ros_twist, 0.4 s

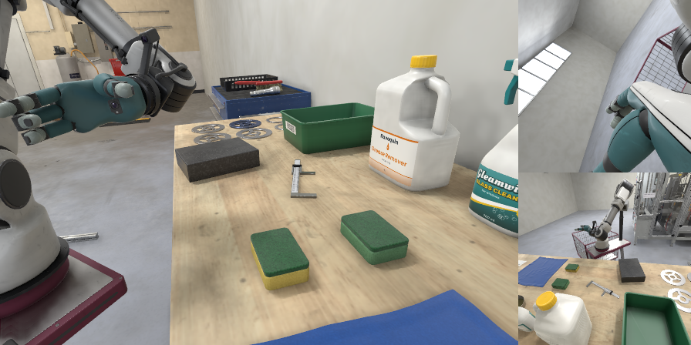R 329 -332 1164, -65 -75 6, -76 65 -11, 92, tips 15 -12 123, 19 105 124, 4 84 123, -13 90 122. Camera 164 -666 1207, 78 48 -40, 50 -86 -5

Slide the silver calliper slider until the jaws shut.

twist: {linear: {x: 0.000, y: 0.000, z: 0.000}, angular: {x: 0.00, y: 0.00, z: 0.00}}
gripper: {position: 0.072}
thumb: {thumb_x: 0.000, thumb_y: 0.000, thumb_z: 0.000}
index: {index_x: -0.004, index_y: 0.000, index_z: 0.000}
middle: {middle_x: 0.005, middle_y: -0.045, middle_z: -0.081}
ring: {ring_x: 0.007, ring_y: -0.065, ring_z: -0.115}
